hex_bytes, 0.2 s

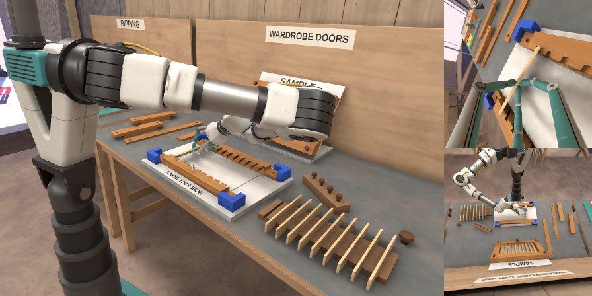R -101 493 1046, -54 65 54, 43 76 -48, 5, tips 0 -10 200, 7 4 199, -7 5 199. Base. Camera 549, 0 42 91, 100 0 0

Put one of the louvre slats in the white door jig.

80880987B800800800FFF800800800800800800800800800800800800
